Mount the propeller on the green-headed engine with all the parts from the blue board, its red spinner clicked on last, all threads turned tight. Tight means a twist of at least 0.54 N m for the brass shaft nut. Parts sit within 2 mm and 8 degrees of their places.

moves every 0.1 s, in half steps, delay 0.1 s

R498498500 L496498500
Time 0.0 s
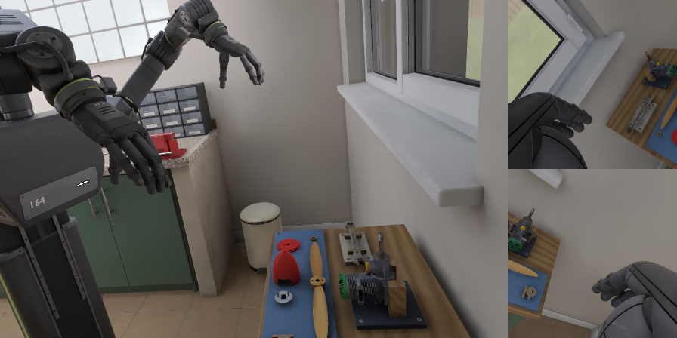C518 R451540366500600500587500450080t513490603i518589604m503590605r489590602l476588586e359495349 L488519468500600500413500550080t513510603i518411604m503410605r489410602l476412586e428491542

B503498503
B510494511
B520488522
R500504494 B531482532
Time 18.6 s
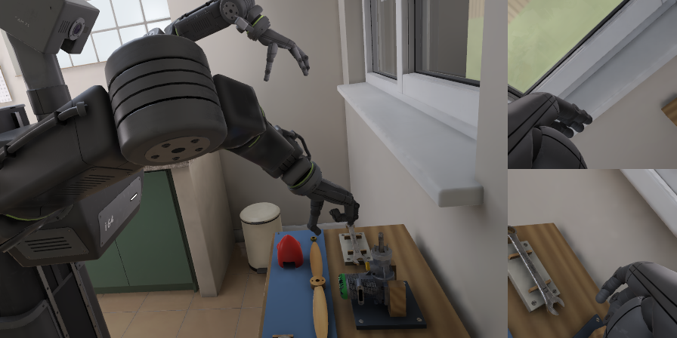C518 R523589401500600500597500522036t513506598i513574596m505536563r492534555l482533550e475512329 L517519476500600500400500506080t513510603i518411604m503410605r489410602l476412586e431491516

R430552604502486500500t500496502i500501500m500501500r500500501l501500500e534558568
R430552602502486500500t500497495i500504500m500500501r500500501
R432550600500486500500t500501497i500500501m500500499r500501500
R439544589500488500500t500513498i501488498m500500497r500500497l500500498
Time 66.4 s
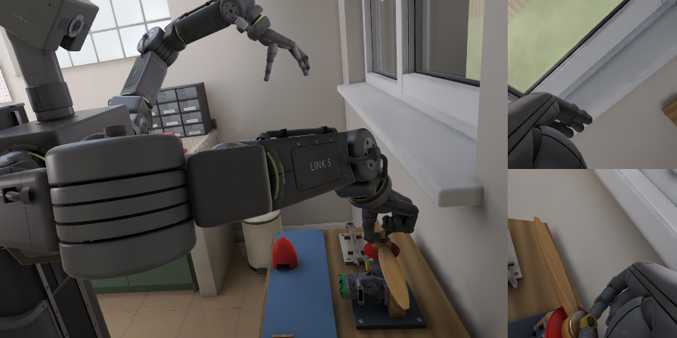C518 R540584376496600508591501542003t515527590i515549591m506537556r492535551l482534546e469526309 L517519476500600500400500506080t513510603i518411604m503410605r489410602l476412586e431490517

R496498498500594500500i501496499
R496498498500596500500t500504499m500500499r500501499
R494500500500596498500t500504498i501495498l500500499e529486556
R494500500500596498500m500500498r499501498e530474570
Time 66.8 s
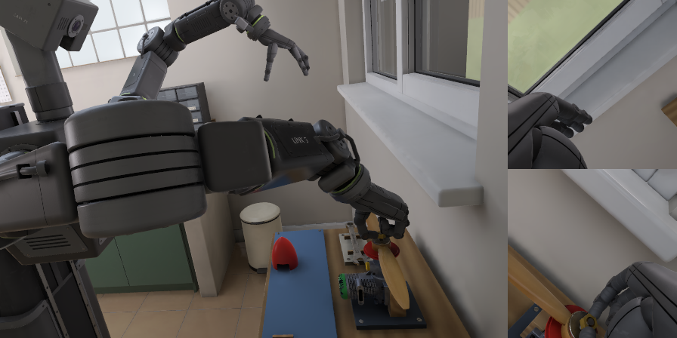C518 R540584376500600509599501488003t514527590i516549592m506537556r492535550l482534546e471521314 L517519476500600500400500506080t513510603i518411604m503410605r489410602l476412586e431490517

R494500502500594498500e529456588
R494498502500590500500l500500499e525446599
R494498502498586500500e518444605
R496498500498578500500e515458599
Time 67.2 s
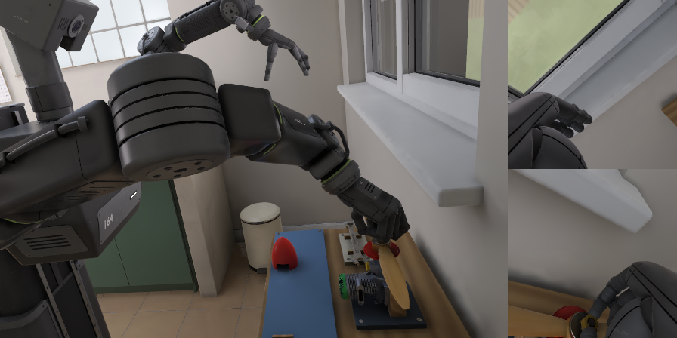C518 R539584376506600508578500438003t514527590i516549591m506537554r491536549l482534544e476515326 L517519476500600500400500506080t513510603i518411604m503410605r489410602l476412586e431490517

R496498500500566500500e511474585
R496498500500544500500
hold
hold
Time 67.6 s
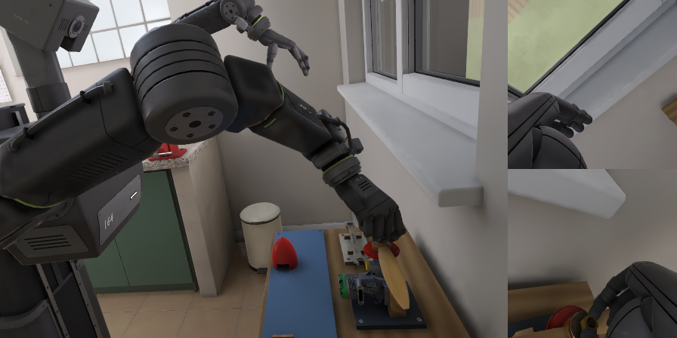C518 R539584376508600505552500414003t514527590i516549591m506537554r491536549l482534544e478509340 L517519476500600500400500506080t513510603i518411604m503410605r489410602l476412586e431490517

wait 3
Rt501502499i500498499
Rt500499500i500499500
Ri500501500
Rt500498500i500502500
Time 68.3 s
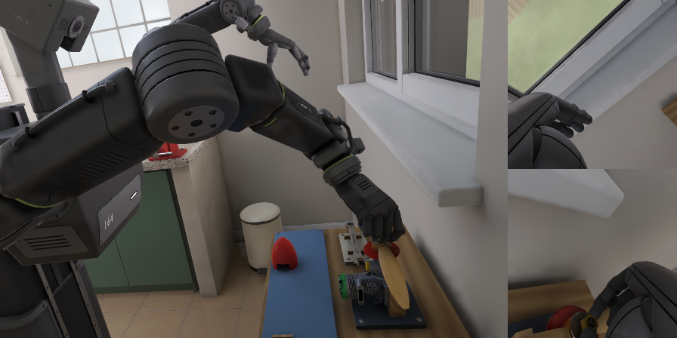C518 R539584376508600505551500414004t513526590i515549592m506537554r491536549l482534544e478509341 L517519476500600500400500506080t513510603i518411604m503410605r489410602l476412586e431490517

Rt500498500i500502500
Rt500497500i500503500
Rt500496500i499507499m500500503r500499502l500500501
Ri499506500m500500505r500499504
Ri499504500m500499506r500500503l501499504
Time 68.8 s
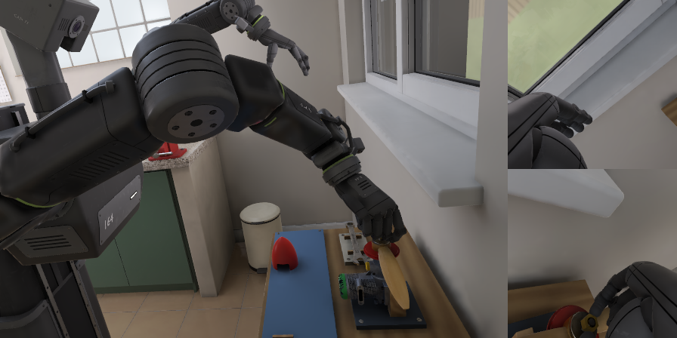C518 R539584376508600505551500414008t513524590i515552592m506537555r491536549l482534544e478509342 L517519476500600500400500506080t513510603i518411604m503410605r489410602l476412586e431490517

Rr500500503
R496488500500498500500t501500501m500500503l500500503
R496470500500494502500r500500502l500500501
R490458503498484502500l500500501
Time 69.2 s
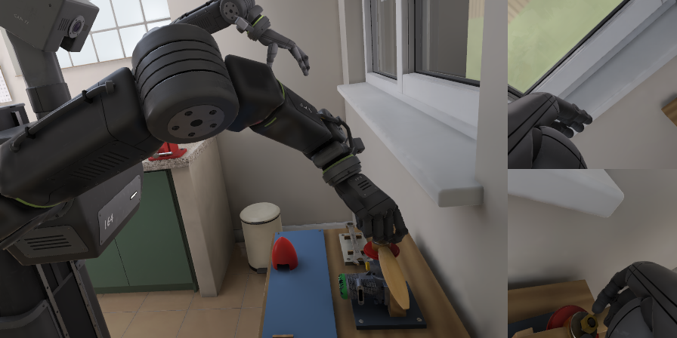C518 R539584376508600505551500414013t513521590i514557592m506536561r491535553l482533548e478509341 L517519476500600500400500506080t513510603i518411604m503410605r489410602l476412586e431490517

R483460509496472504500r500500501l500500501
R475466515494460506500e485470485
R473472515494454508500r500499501e483468487
R473476515494454508500l501500501e478460493
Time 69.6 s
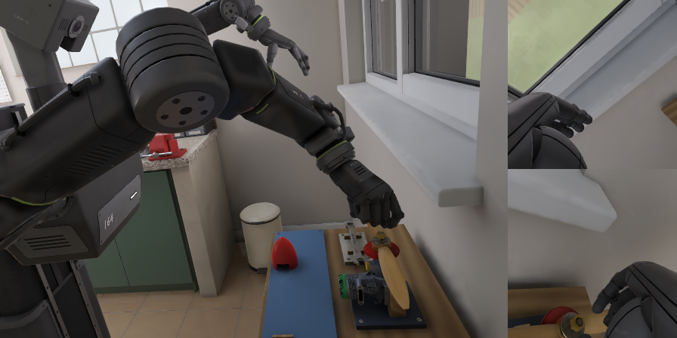C518 R537577378505600503562499422013t514521591i514557592m506537562r491535554l482533549e476505339 L517519476500600500400500506080t513510603i518411604m503410605r489410602l476412586e431490517

R477482513494458508500e480466497
R481486509496470506500e486476499
hold
hold
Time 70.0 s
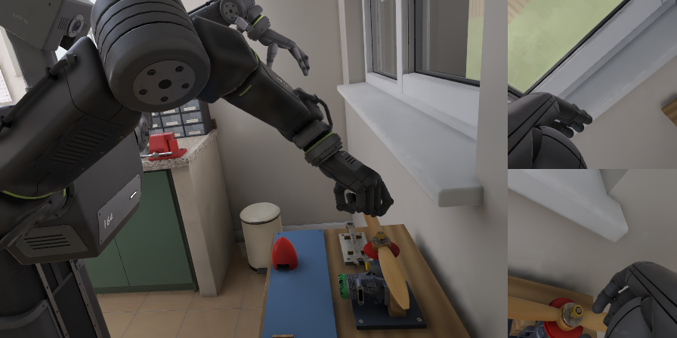C518 R533574380501600500580500440013t514521591i514557592m506537562r491534555l482533550e472499338 L517519476500600500400500506080t513510603i518411604m503410605r489410602l476412586e431490517

R498498498500498500500
hold
hold
hold
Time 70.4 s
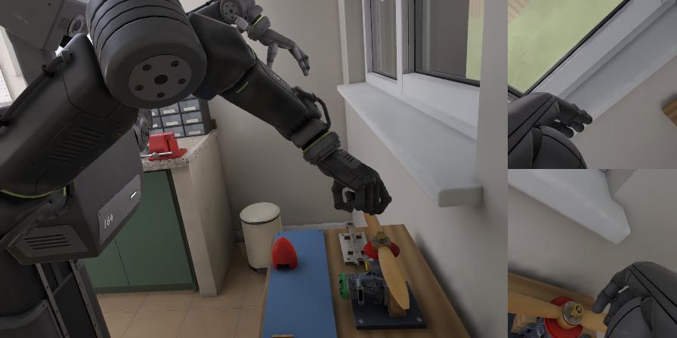C518 R533573380500600500582500442013t514521591i514557592m506537562r491534555l482533550e472498338 L518519476500600500400500506080t513510603i518411604m503410605r489410602l476412586e431490517

Rt511506502i500506503m499500506r500500501
Rt530520499i500529507m498509527r500498512l500499505
Rt539536490i502550499m497545543r498520539l497505524
Rt531547478i505552488m498582524r494562541l490533537
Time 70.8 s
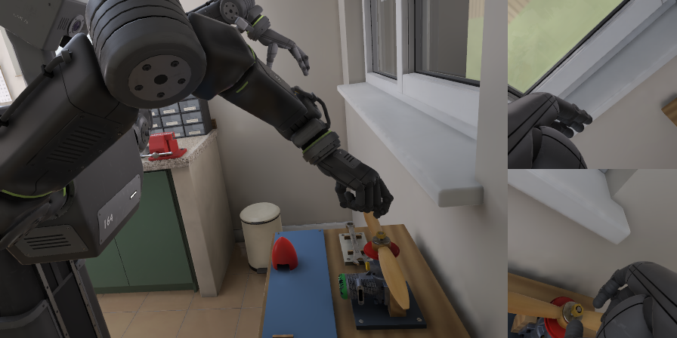C518 R532573380500600500582500442013t534531593i514574598m504539579r491532562l483532553e472498338 L517519476500600500400500506080t513510603i518411604m503410605r489410602l476412586e431490517

Rt505549471i507532486m500582496r494588512l482564520
Rt492535477i506512491l485563499
Rt492518487i504505495m501512492r500526488l494533491
Rt496504498i503500500m500494505r500503497l499509494
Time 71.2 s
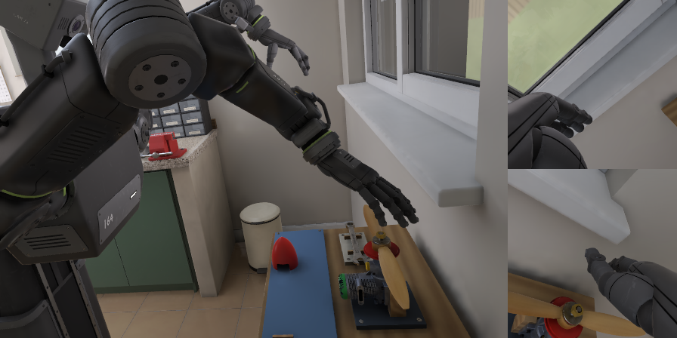C518 R532573380500600500582500442024t551584564i521616585m503625589r485617587l465595579e472498338 L517519476500600500400500506080t513510603i518411604m503410605r489410602l476412586e431490517

Rt497494508i502491509m500459518r501480512l500495504
Rt491487514i502484514m501421498r504437508l507465510
Rt483483514i502481514m501421464r506418476l515438491
Rt482487509i501487508m500450451r505439454l515443465
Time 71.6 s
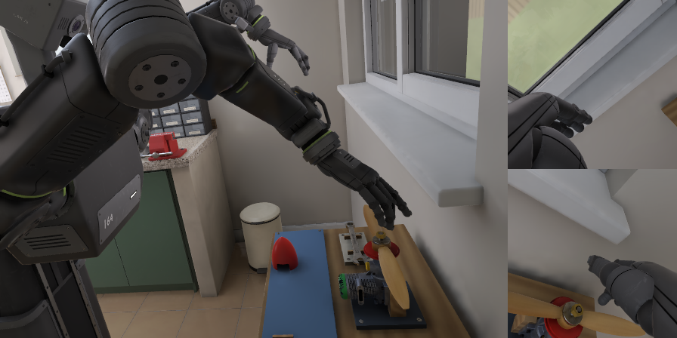C518 R532573380500600500582500442000t544577574i524607595m505563602r488574601l468576588e472498338 L517519476500600500400500506080t513510603i518411604m503410605r489410602l476412586e431490517

Rt486493504i500489505r502475456l514471461
Rt494497501l505496474
Rt499498499m500500494r500500494l500500493
R494500500t501498500m500501496r500500498l500500497
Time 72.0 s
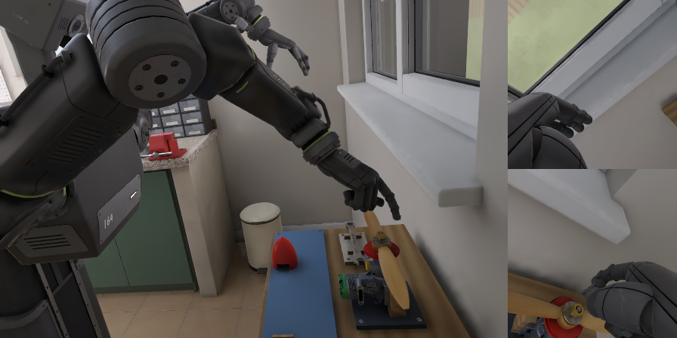C518 R532573380500600500582500442000t527568579i524593601m504533557r492531553l482531548e472498338 L517519476500600500400500506080t513510603i518411604m503410605r489410602l476412586e431490517

R480506503500494498500t500498500r500501497l500500498
R464514506498490496500t500498501
R450522507496484494500t499499500
R445526509496482494500
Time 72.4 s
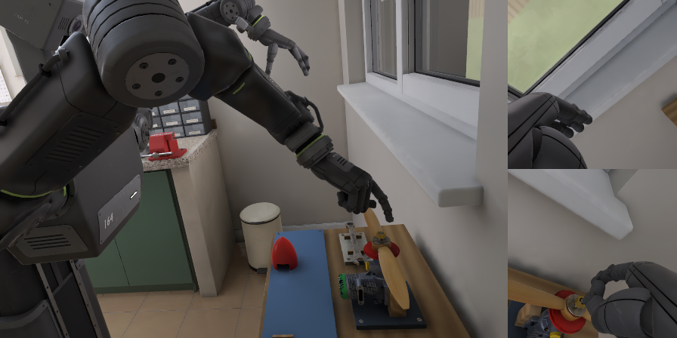C518 R529575381501600499584498445000t528566579i524593602m504534554r492531550l482531546e471498337 L518519476500600500400500506080t513510603i518411604m503410605r489410602l476412586e431490517

R458534506498486496500
R476538503498490498500
R496530502e509512511
R510516503
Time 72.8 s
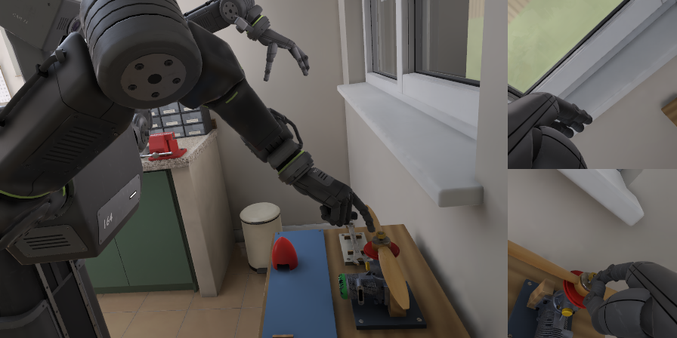C518 R523581382504600498588495452000t527565579i524593602m504534554r492532549l482531546e471498336 L517519476500600500400500506080t513510603i518411604m503410605r489410602l476412586e431490517

R518504499
R522498495
R523498487i500501500
R523500481
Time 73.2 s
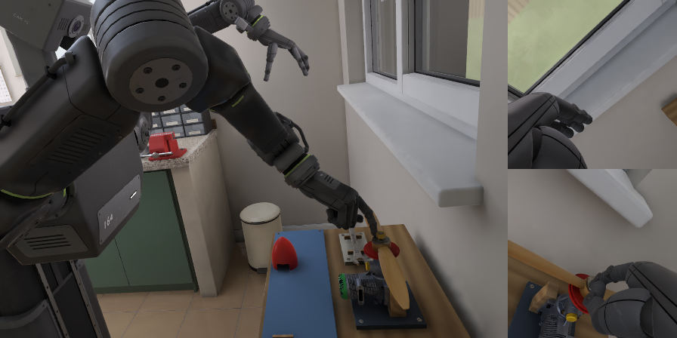C518 R526582383504600497588495453000t527565579i524587603m504534554r492532549l482531546e472499338 L517519476500600500400500506080t513510603i518411604m503410605r489410602l476412586e431490517

R517500475i500505499
R508500472i499506498
R495498476
R483498481i497504498
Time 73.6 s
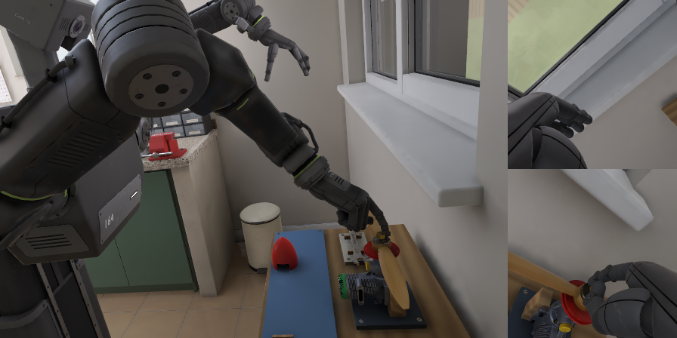C518 R529582380504600498588495453000t527565579i527592602m504534554r492532549l482531546e472500336 L518520476500600500400500506080t513510603i518411604m503410605r489410602l476412586e431490516

R476498491i497502499
R472498500i498501500
R473500509i498500500
R475500515e499492512
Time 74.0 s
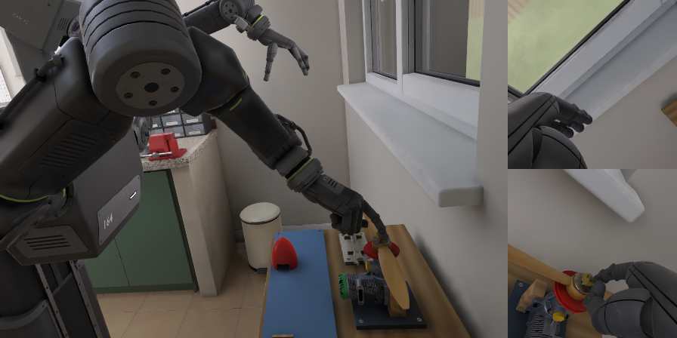C518 R525582378504600498588495452000t527565579i523597600m504534554r492532549l482531546e471499334 L517519476500600500400500506080t513510603i518411604m503410605r489410602l476412586e431490517

R483500517i500497501e501494518
R491498520
R501498518i501498501
R511498513i503497501
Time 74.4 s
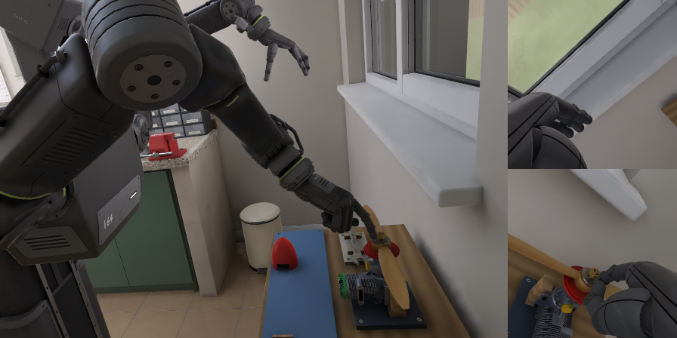C518 R523582381504600498588495452000t527565579i522594601m504534554r492532549l482531546e471498336 L517519476500600500400500506080t513510603i518411604m503410605r489410602l476412586e431490517

R518500503
R522500495
R523500487
R521500481
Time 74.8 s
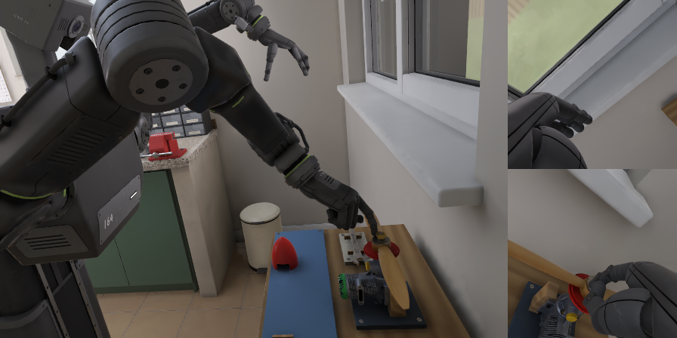C518 R526582383504600497588495453000t527565579i525587603m504534554r492532549l482531546e472499338 L517519476500600500400500506080t513510603i518411604m503410605r489410602l476412586e431490517

R515500477
R507500474i499506498
R495498476i498507498
R485498479i496506498
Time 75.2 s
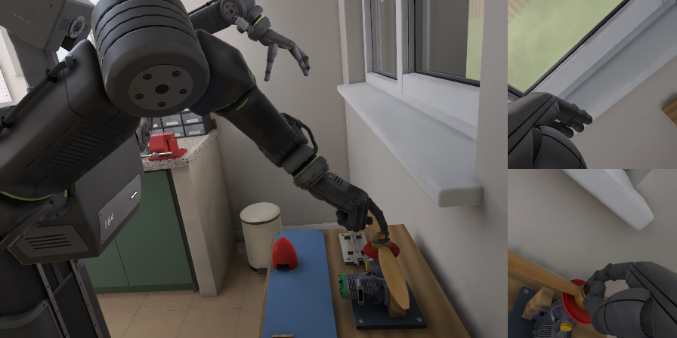C518 R529582380504600498588495453000t527565579i528591602m504534554r492532549l482531546e472500336 L518520477500600500400500506080t513510603i518411604m503410605r489410602l476412586e431490517

R477498489i497503500
R472498498i497501500
R473498509i499498501
R477500515i500498501e499492512
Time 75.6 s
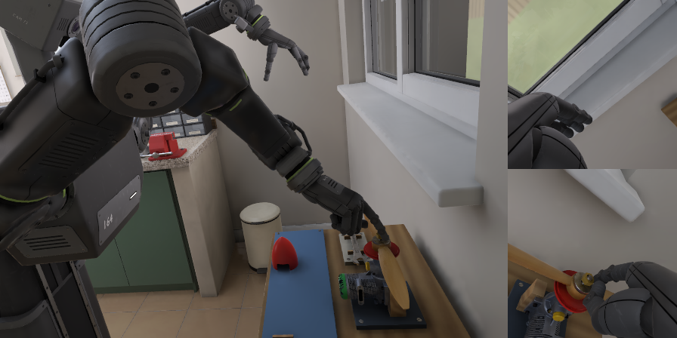C518 R525582378504600498588495452000t527565579i523597600m504534554r492532549l482531546e471499334 L517519476500600500400500506080t513510603i518411604m503410605r489410602l476412586e431490517

R483500519i501497501
R491500520
R501498518
R511498515i502496501
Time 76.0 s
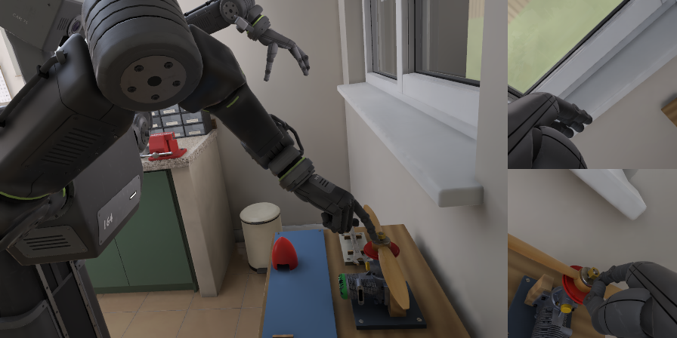C518 R523582381504600498588495452000t527565579i522594601m504534554r492532549l482531546e471498336 L517519476500600500400500506080t513510603i518411604m503410605r489410602l476412586e431490517

R518500507i502498501
R522500497
R523500487i502502499
R521500481i501503499
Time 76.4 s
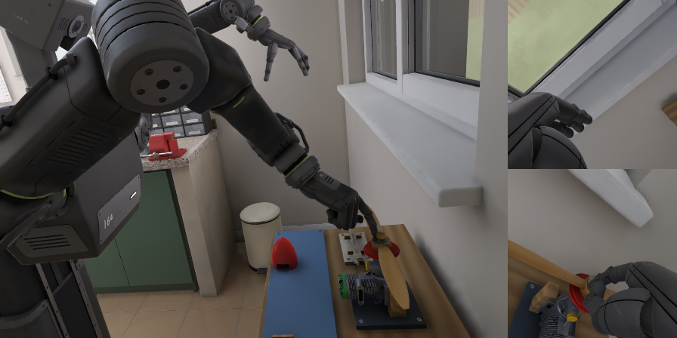C518 R526582383504600497588495453000t527565579i525589603m504534554r492532549l482531546e472499338 L517519476500600500400500506080t513510603i518411604m503410605r489410602l476412586e431490517

R515498477
R507498474i499505498
R495500476i498505498
R485500479i496505498
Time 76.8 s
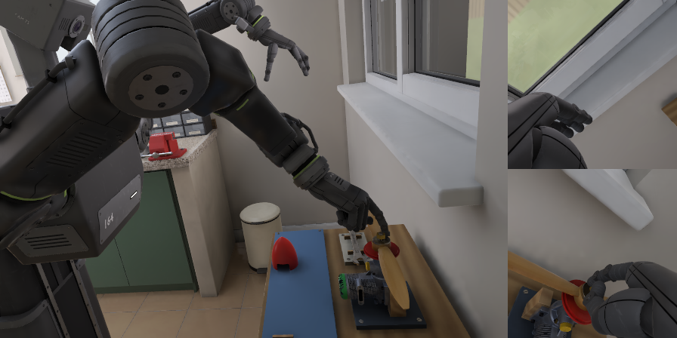C518 R529582380504600498588495453000t527565579i528591602m504534554r492532549l482531546e472500336 L518519477500600500400500506080t513510603i518411604m503410605r489410602l476412586e431490517

R477498489
R472498498i497501500e494490502
R473498509
R475500515i499499501
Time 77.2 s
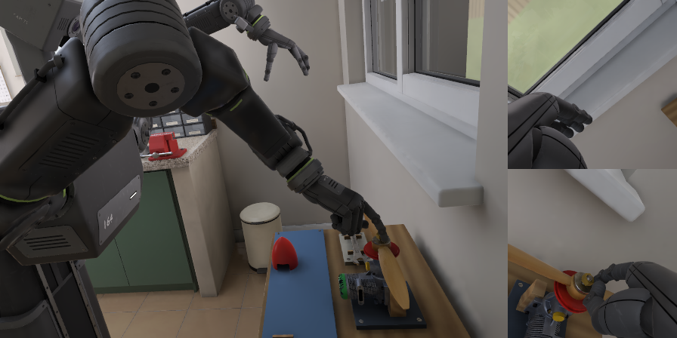C518 R525582378504600498588495452000t527565579i523596600m504534554r492532549l482531546e471499334 L517519476500600500400500506080t513510603i518411604m503410605r489410602l476412586e431490517

R483500519i500497501
R491500520
R501500518i501497501
R509498515i504496502
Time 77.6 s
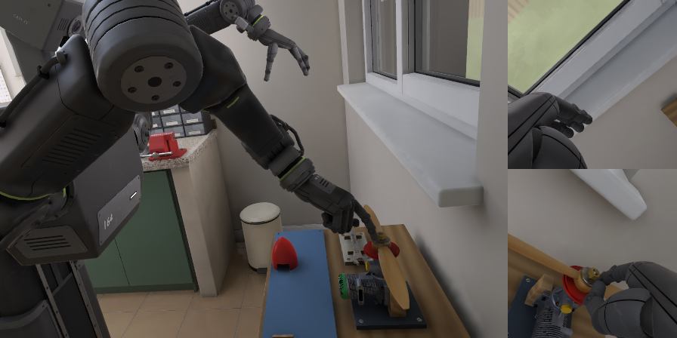C518 R523582381504600498588495452000t527565579i520595601m504534554r492532549l482531546e471498336 L517519476500600500400500506080t513510603i518411604m503410605r489410602l476412586e431490517

R518498507i503498501
R522498497
R523500487
R523500481i502503499
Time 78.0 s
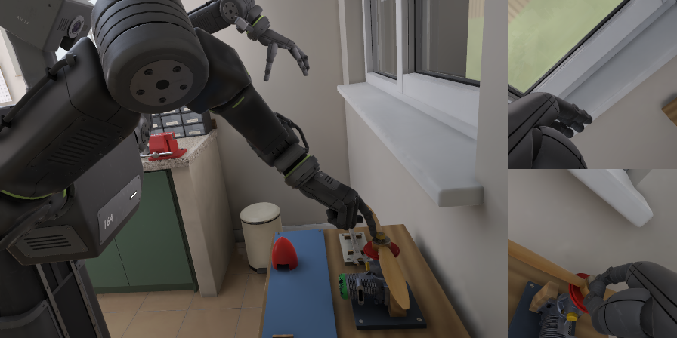C518 R526582383504600497588495453000t527565579i523586604m504534554r492532549l482531546e472499338 L517519476500600500400500506080t513510603i518411604m503410605r489410602l476412586e431490517

R517502475
R509502474i499506498
R495500476i499506498
R485498479i496507497
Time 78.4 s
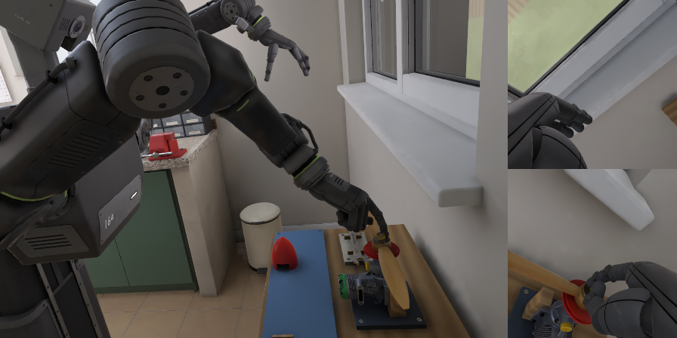C518 R529583380504600498588495453000t527565579i528590603m504534554r492532549l482531546e472500336 L518520477500600500400500506080t513510603i518411604m503410605r489410602l476412586e431490516

R475498489i497504498
R472498498i496502499e496490502
R473498509
R475500513i499497502
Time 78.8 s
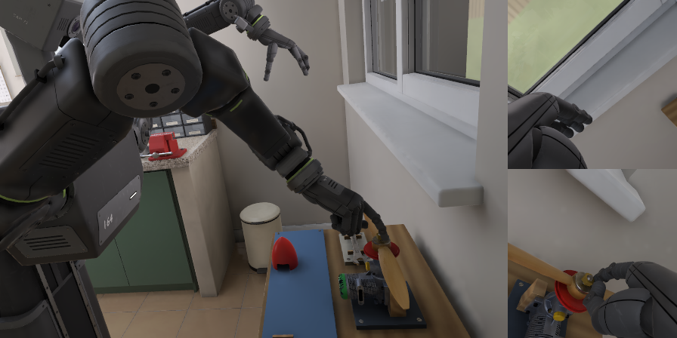C518 R525582378504600498588495452000t527565579i523597599m504534554r492532549l482531546e471499334 L517519476500600500400500506080t513510603i518411604m503410605r489410602l476412586e431490517

R479500509
R484500503i501496502
Ri501497501
Ri501498501
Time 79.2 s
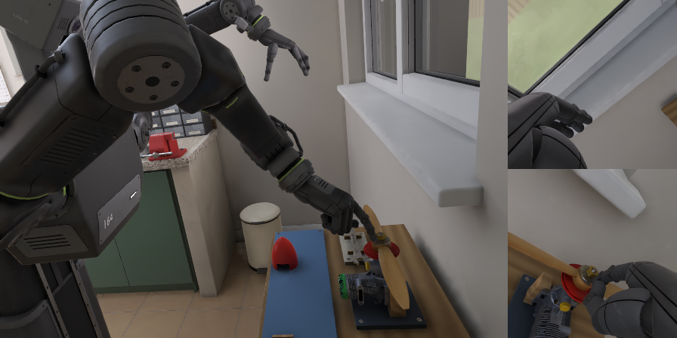C518 R522583380504600497588495452000t527565579i523594602m504534554r492532549l482531546e471498335 L517519476500600500400500506080t513510603i518411604m503410605r489410602l476412586e431490517

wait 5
R498500496
hold
hold
R498498498
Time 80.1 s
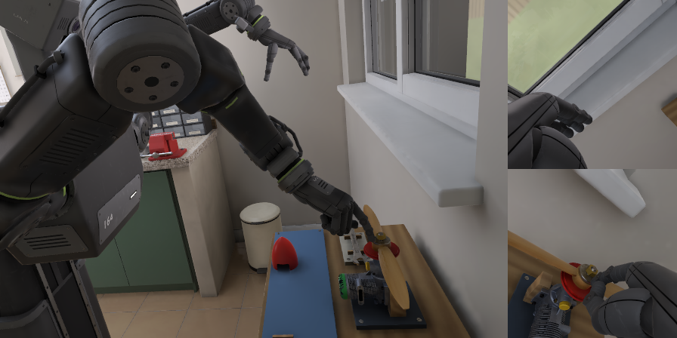C518 R522583380504600497588495453000t527565579i524592602m504534554r492532549l482531546e471498335 L517519476500600500400500506080t513510603i518411604m503410605r489410602l476412586e431490517

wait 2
R507498510
R515500521
R523500517
R524500505i501501499
